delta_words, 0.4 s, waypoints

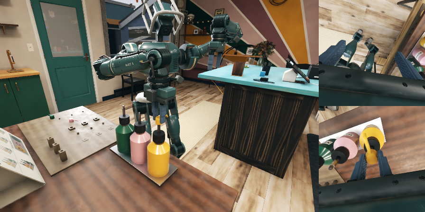R 3 255 502, 1 100 0, 70 -1 -71, 25. L 289 113 828, 0 100 0, -61 0 -80, 110. Base. Camera 1307, 1 38 92, 100 -2 0

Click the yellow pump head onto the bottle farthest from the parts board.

R up 4 tipaway 0 close 24 L down 1 near 1 tipaway 0 B500500500
